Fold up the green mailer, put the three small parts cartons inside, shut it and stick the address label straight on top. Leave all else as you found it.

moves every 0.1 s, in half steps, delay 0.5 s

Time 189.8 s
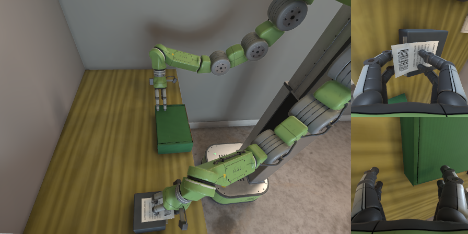C550 R489668420506593463513463408126t518426647i518574647m482574647r482426647e563618447 L503670290463593495408463488035t519525647i518474647m482476647r482526647e592625331

L508492502t500495500i500505500m500506499r500495500
L508492502t500495500i500505500m500506499r500495500
L508494502t500495500i500505500m500506500r500495500
L506494501t500495500i500505500m500505500r500495500
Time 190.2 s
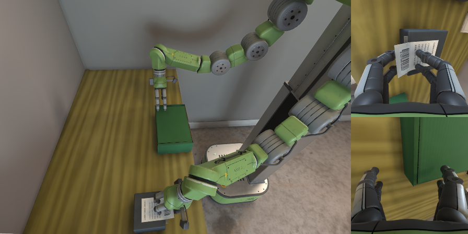C550 R490668420506593463513463408126t518426647i518574647m482574647r482426647e563618447 L504668290463593495408463488023t519519647i518480647m482482647r482520647e593626331

L504492501t500495500i500505500m500505500r500495500
L504492501t500495500i500505500m500506500r500495500
L504494501t500495500i500505500r500495500
L502490502t500496500i500505500r500495500
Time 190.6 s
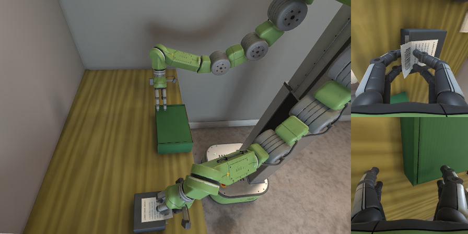C550 R489668420506593463513463408126t518426647i518574647m482574647r482426647e563618447 L505667290463593495408463488011t519513647i518485647m482489647r482514647e594626331

L500470502t500499500i500503500r500498500
L498448502t500496498i500505497m500508496r500494497
L500428500t500492496i500510495m500513494r500490495
L506412501t500490495i500512494m500515492r500486493e480478488
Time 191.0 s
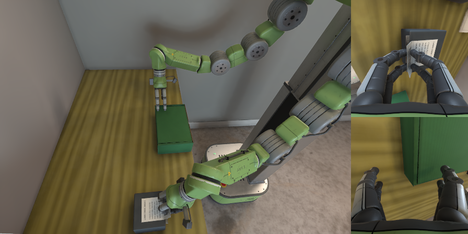C550 R489668420506593463513463408126t518426647i518574647m482574647r482426647e563618447 L505666290463593495408463488000t519507647i518491647m482494647r482510647e594626331

L514406503e480478488
L520412504t500492496e484478487
L514446503m500513494
L506482501
